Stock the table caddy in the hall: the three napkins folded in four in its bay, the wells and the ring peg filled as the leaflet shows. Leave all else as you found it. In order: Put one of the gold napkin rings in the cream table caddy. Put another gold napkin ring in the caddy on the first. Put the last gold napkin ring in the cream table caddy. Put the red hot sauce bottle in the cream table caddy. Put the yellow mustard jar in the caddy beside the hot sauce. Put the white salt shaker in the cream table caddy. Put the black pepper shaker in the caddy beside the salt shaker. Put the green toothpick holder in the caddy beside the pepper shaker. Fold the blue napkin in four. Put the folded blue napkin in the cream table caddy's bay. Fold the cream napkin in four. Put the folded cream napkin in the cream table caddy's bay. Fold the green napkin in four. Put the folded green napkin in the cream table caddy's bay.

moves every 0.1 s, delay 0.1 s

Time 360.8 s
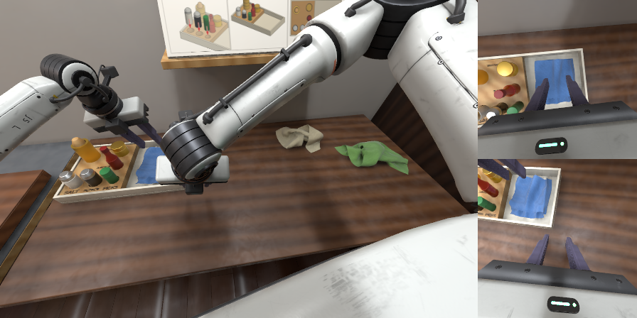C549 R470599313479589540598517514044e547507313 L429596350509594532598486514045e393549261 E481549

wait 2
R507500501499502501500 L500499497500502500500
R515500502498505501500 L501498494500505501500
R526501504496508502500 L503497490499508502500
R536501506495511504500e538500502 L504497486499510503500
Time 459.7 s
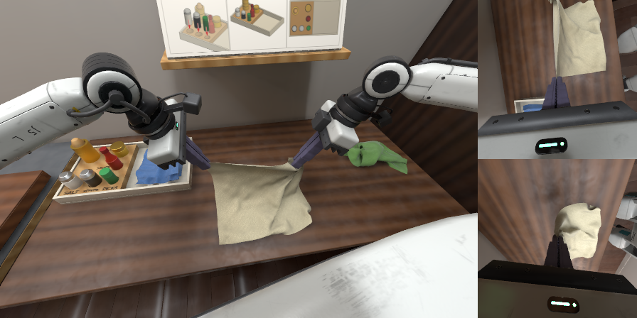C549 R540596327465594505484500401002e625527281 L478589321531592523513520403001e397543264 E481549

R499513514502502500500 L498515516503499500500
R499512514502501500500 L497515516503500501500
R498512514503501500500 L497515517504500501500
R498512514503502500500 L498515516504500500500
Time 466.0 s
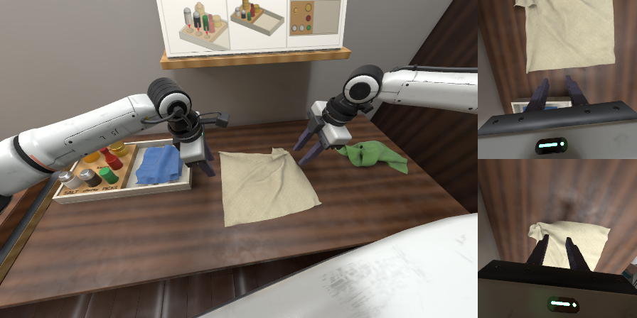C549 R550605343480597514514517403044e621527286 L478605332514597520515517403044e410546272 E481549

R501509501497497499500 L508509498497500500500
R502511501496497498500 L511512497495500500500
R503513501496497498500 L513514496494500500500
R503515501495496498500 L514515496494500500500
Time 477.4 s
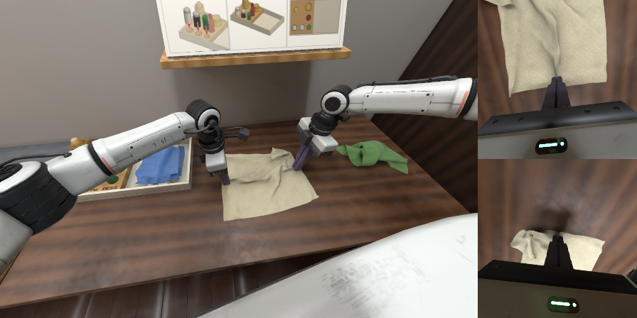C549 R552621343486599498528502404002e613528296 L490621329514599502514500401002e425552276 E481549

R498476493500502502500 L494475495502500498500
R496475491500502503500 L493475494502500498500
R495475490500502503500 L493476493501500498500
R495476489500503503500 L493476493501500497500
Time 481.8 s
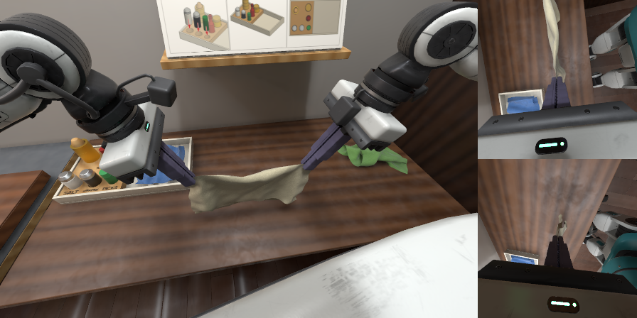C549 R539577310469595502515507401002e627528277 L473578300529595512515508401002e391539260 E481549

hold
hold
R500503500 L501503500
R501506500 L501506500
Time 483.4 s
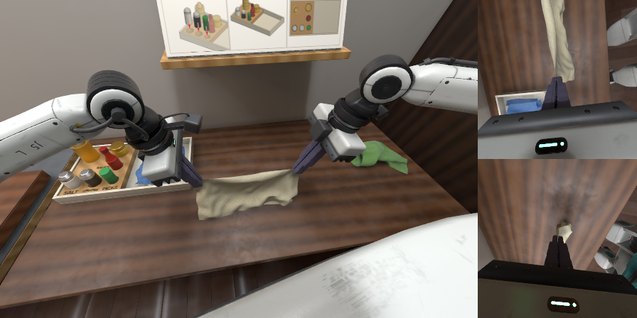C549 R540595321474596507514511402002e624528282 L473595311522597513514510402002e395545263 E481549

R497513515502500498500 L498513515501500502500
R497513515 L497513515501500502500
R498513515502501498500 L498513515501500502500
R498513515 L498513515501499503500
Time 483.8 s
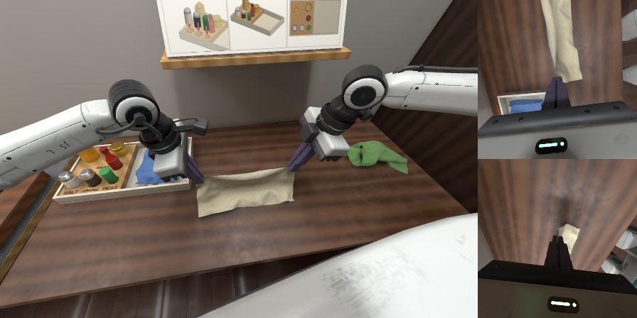C549 R539602329478597509514513402002e620526288 L472602319518597515514513402002e399547266 E481549

R498513514501500498500 L498513514501499503500
R498513515502500498500e490496511 L498513514501500502500
R498513514502501498500 L497513515501500502500
R497513514501501498500 L498514515501499503500
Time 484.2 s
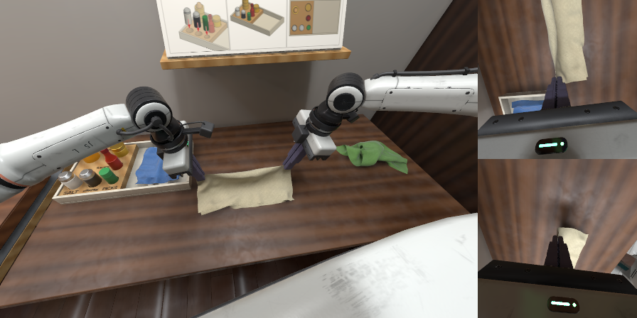C549 R538607334481597511514514402002e616526292 L471607324515598516514514402002e402548267 E481549

R498514515501500497500 L498514514501499503500
R498514515501500497500 L498513514500500502500
R498513513501501498500 L497513514500500502500
R498513513501501498500 L498514513500500503500
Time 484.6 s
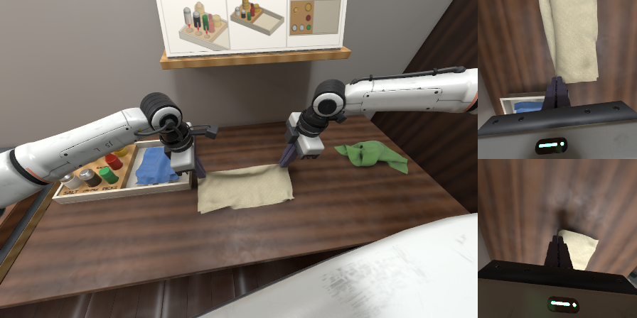C549 R537614341485598512514515402002e611525298 L470613331511598516514515402002e407550270 E481549

R498514512501500498500 L499514511
R498513510500500498500 L499513509500499502500
R499510506 L499510506
R500507503500500499500 L500507504499500501500
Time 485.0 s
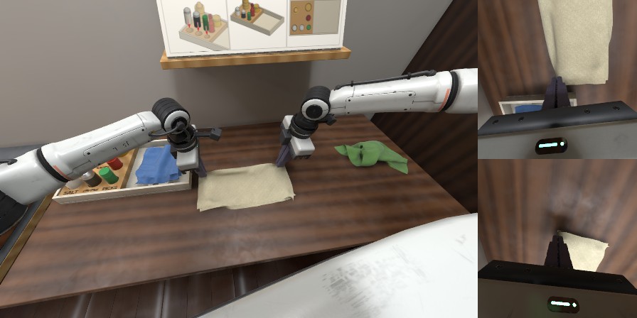C549 R536620346488598513514514402002e606527302 L469620336507599516514514402002e412551272 E481549

R500504501
L500502500500500500500
hold
L499502500
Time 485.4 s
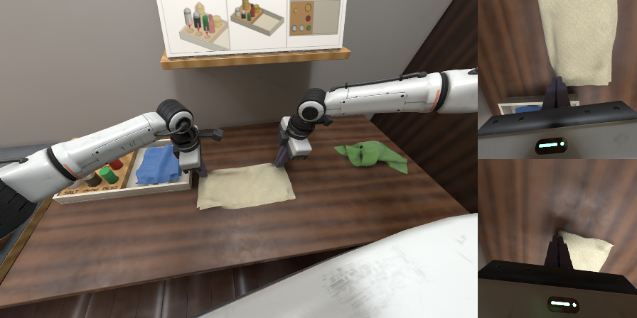C549 R536621347488598513514515402002e605527303 L470621337507599515514514402002e413552273 E481549

hold
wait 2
R501502503499500500510 L499502503500500500507
R500502506499500500513 L499502506500500500513
R499502507 L499502508
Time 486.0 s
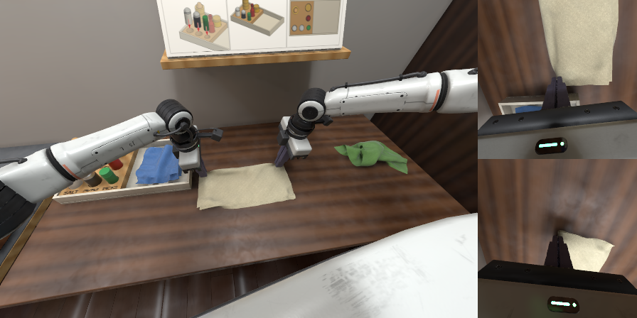C549 R536621348488598513514514402002e604527304 L469621338507599515514514402002e413552273 E481549

R499500508500500500521 L499500508500500500520
R499499508 L499499508
R499499507500500500507e495496503 L499500508500500500507
R499500508 L499500508
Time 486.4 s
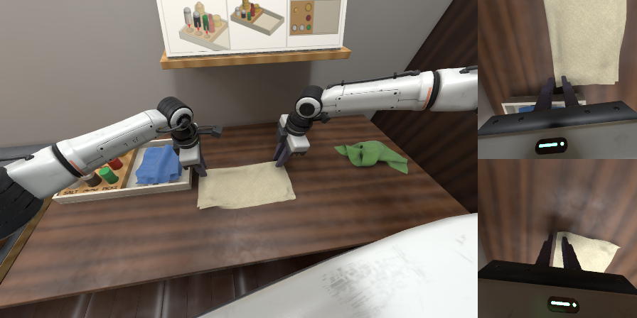C549 R536621351488599512514514402023e603527305 L469621341507599515514514402022e415551274 E481549

R499500508 L499500507
R499500504 L499500504
hold
hold
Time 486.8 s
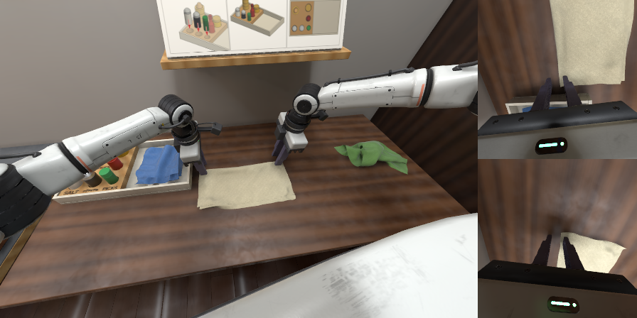C549 R535622354488599512514514402030e601527306 L468622343507599515514514402030e418551274 E481549

R500496500501500500504 L500495500501500500505
R500491499502500499508 L500490500502499500508
R500486497503498499500 L501486500502497500500
R501484495504495498511 L502485499502494499511
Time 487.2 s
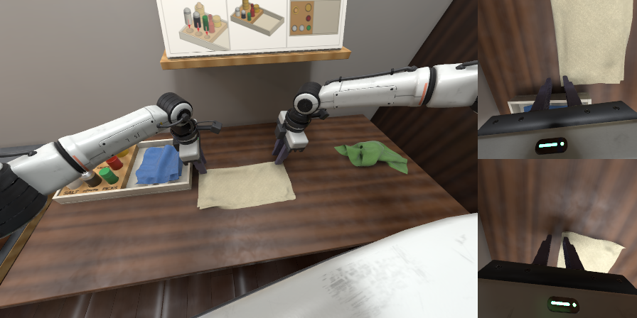C549 R535620353489598514515515402030e601526305 L468619344507598516515515402030e416550274 E481549

R501487493504491497500 L503487499502491499500
R501490490504488496503 L503490499502488498503
R501492489504486495500 L504492498502486497500
R501494488504485495500 L504493498502484497500
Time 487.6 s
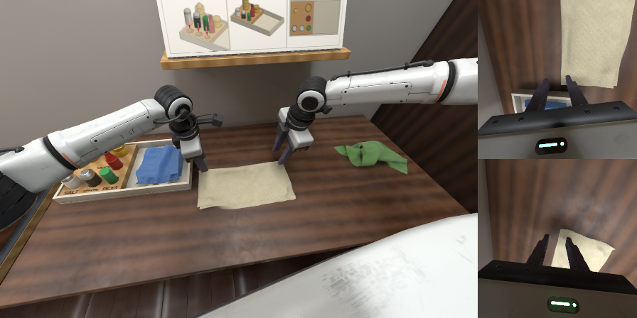C549 R536613350491598519530521407044e605523303 L470613343506598521531518407044e414548274 E481549

R500495488504485495500 L503494498501484498500
R501495488504486495500e504494496 L503495498501485498500
R501495488504486495500e502495497 L504496499501485497500
R499496489504485495503e501496498 L504497499501485497503
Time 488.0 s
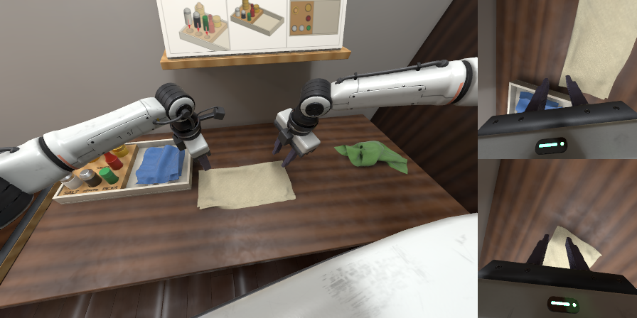C549 R536611345494597523550523416044e606522301 L471611342504597524550519416044e414548274 E481549

R499498489503485495500 L504498499501485497500
R499499488503485495500 L504499499501484497500
R498500488503485495500 L503499499501484497500
R498500488503486494503 L504500499500485497500
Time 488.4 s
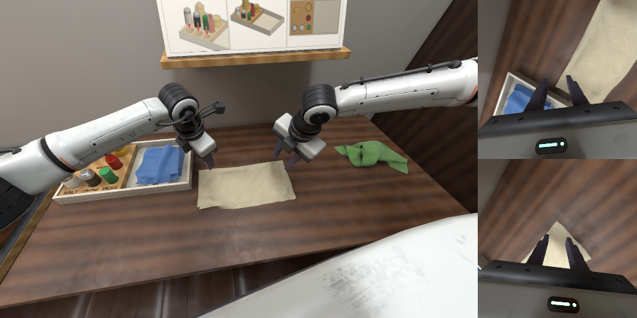C549 R536610340495596528569523432044e607521300 L473610342503596526570517431047e415549274 E481549

R498500488503486494503e501507501 L504500500500485496500
R498500488503485495503e503507499 L503500500501485496500
R499501488503485495500 L503500499501485497500
R498500489503485495500 L503500498500485497500
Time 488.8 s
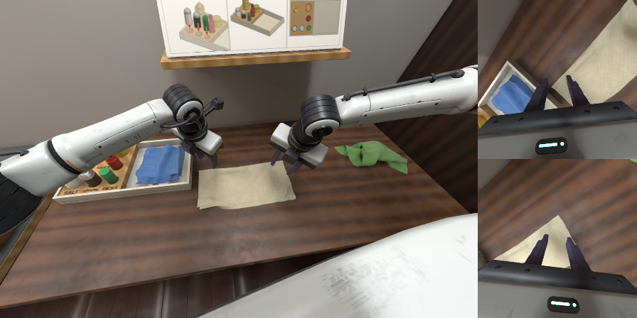C549 R535610334497595532585519451047e607523300 L474610342502596528585513449047e416550274 E481549

R498500489503486495500 L503500499500484497500
R498500488503486494500 L503500500501484497500
R498500488503485494500 L504499499501485497500
R498499489503485495500 L503499499501485497500
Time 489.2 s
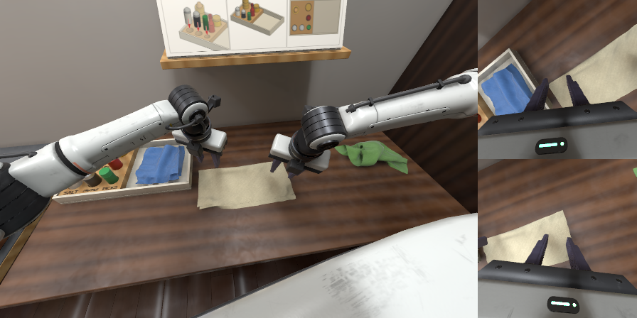C549 R534610329497593536595514472047e607522301 L476609341500596529595509472047e418551275 E481549

R498500488503485495500 L503500499501485497500
R498500488503485495500e498505501 L504500499500485497500
R497500488503486495500e498505502 L504500499500485497500
R496500489503487495500 L505500500501486497500
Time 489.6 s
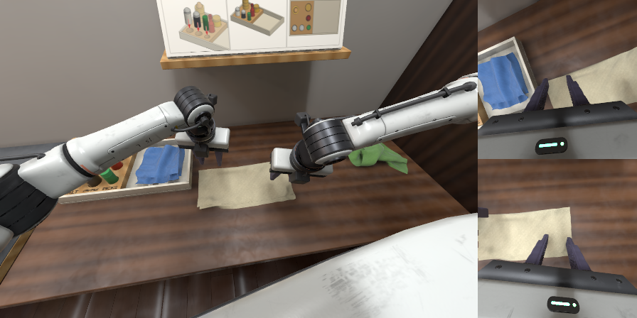C549 R533610324495592539600507496047e607523301 L477609341497596529600504495047e420552275 E481549

R490500488502489496500 L509501501501488497500
R484501488502492497500 L515501501500491498500
R478501489501495498500 L521501502
R473502489 L526501503500499500500
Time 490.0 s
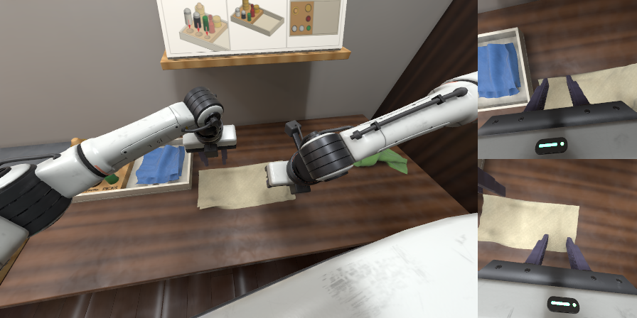C549 R529610319494591542599500513047e601523305 L482610341496596529599500513047e425553276 E481549

R471502489 L528501504500499500500
R470502489e459498517 L528501504499500500500
R472501490 L527501503
R475501491 L524501503
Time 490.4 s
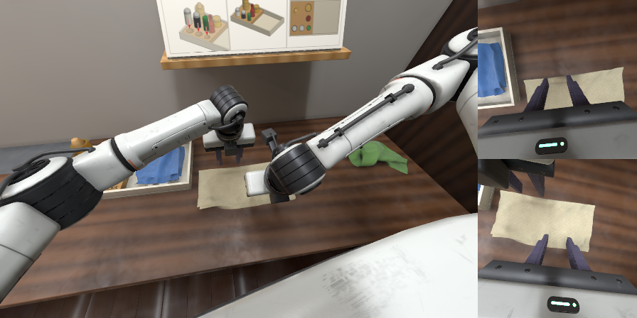C549 R516610314495591542599499514047e584522314 L493610342496596528599500515047e437552279 E481549

R481501493 L518501502
R487501495 L512500501
R494500498 L506500501
hold
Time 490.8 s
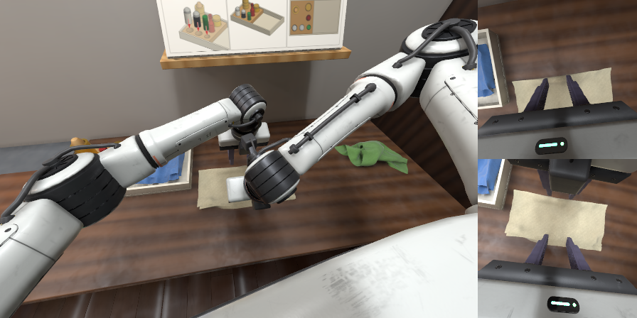C549 R507611311495591542599499514047e572523317 L502610343496596527599500515047e445551279 E481549

hold
hold
hold
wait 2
R500503500 L500503500
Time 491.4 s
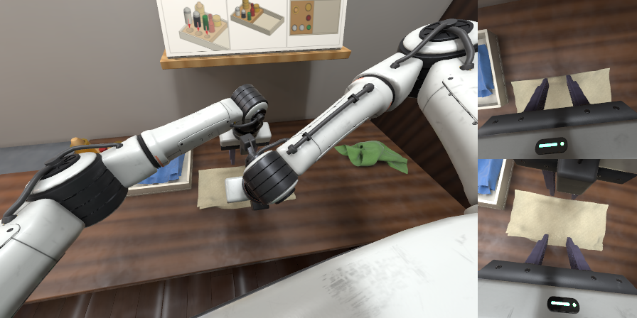C549 R507611311494591542599500514047e572523317 L502610343496596528599500514047e445551279 E481549

R500506500 L500506500
R500511500 L501511500499500500500
R500515500 L501515500
R500516499e496508502 L501517499499500499500
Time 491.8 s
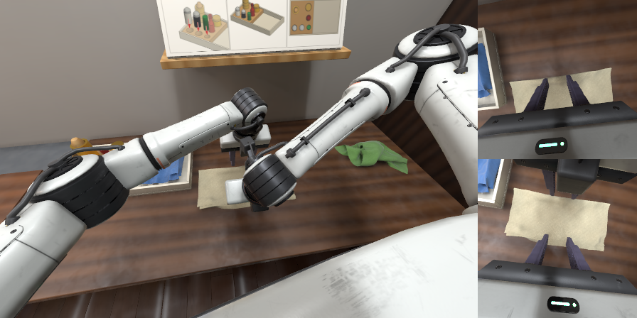C549 R507613311494591542599500514047e572525317 L502613343496596527599500515047e446552279 E481549

R500516499e496507502 L501516499499500499500
R500512500 L501512500
R500508500500499500500 L502508500499500500500
hold
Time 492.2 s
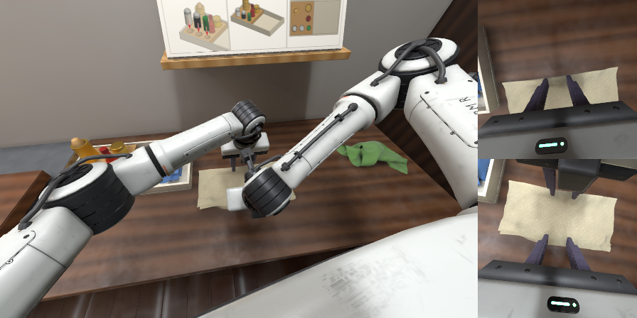C549 R507620311494591542599500514047e570529318 L503620343497597526599500515047e447555278 E481549

L500501500500500500497
L499500500500500500496
L499500500500500500509
hold
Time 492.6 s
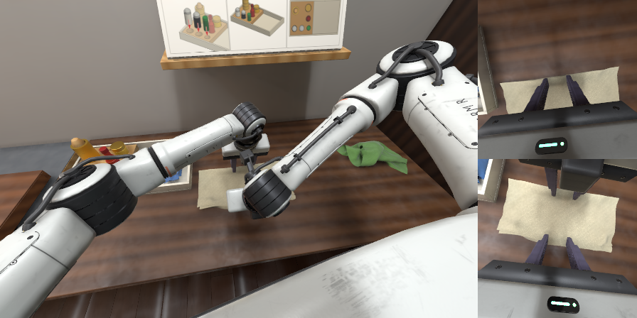C549 R507621311494591542599500515047e570530318 L503621343496597525599500515047e447555278 E481549

hold
hold
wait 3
R500501499 L500501500
R500502498 L500502500
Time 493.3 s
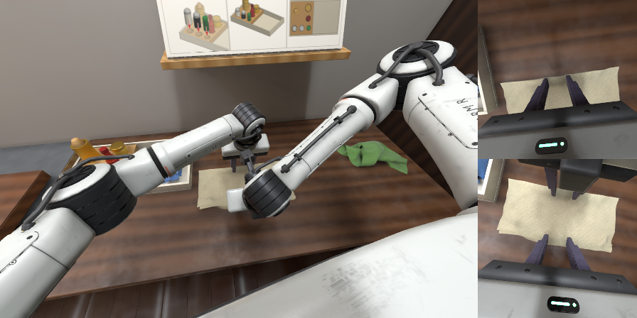C549 R507621311494591542599500515047e570530318 L503621343496597525599500515046e447555278 E481549

R500503499 L500503501
L500504501
R500502501 L500504501
R500503501
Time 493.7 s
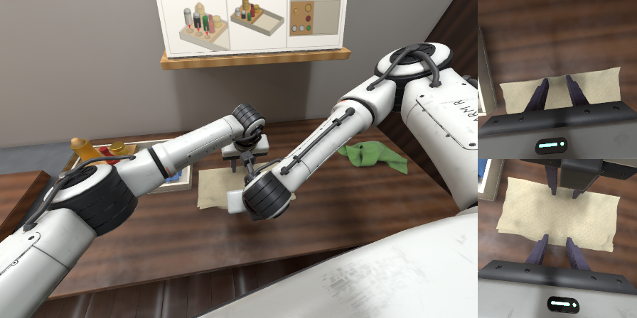C549 R507622310494591542599500515047e570530318 L503622343496597525599500515046e448556278 E481549

R500502501500500500493 L500502500500500500494
L500502500
R500501501
R500502501 L500503501
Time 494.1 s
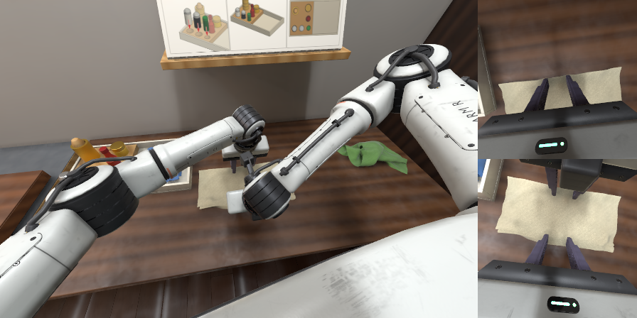C549 R507623310494591542599500515047e570531318 L503623343496597525599500515046e448556278 E481549

R500502501500500500504
hold
R501502501500500500494 L500503501500500500494
R501503501
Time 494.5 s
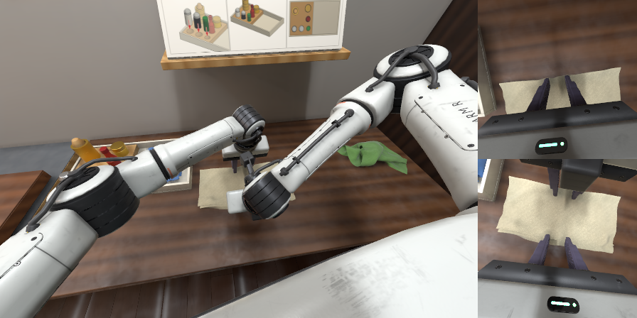C549 R507623311494591542599500515040e570531318 L503623344496597525599500515040e448556278 E481549

hold
R500503501500500500504
L499504500
hold
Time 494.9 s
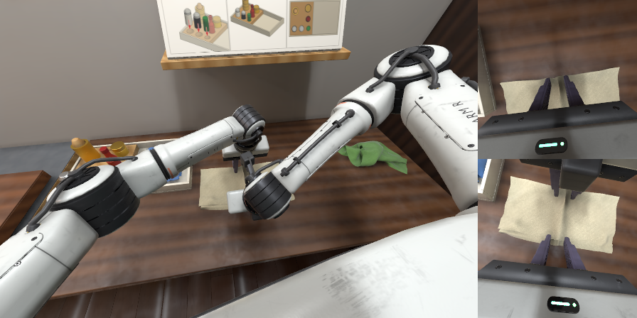C549 R507623311493590542599500515034e570531318 L503623344496597525599500515034e448556278 E481549

R501503500499500500494 L500504501500499500494
hold
hold
L499503500
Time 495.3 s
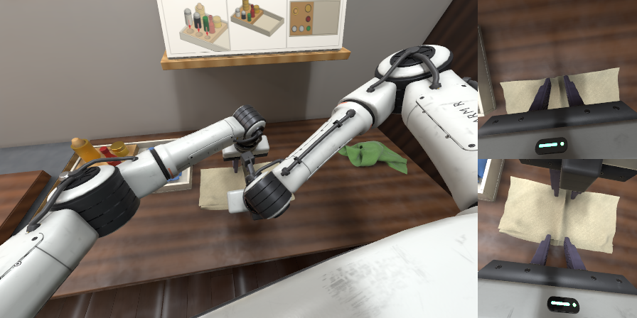C549 R507623311493590542599500515028e570531318 L503623344496597526599500515034e448556278 E481549

R500503500
hold
R500503500500500500495 L499504500499500500494
hold
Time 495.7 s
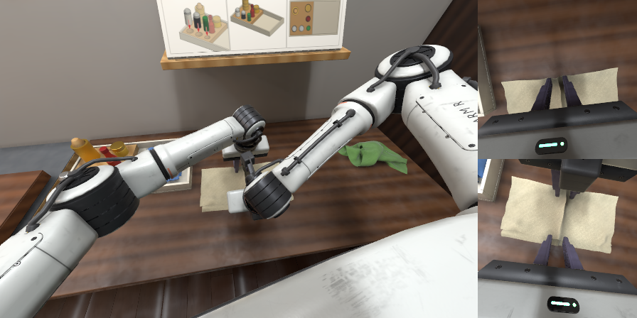C549 R507623311493590542599500515028e570531318 L503623344496597526599500515028e448556278 E481549

L500504500500500500500
hold
hold
hold
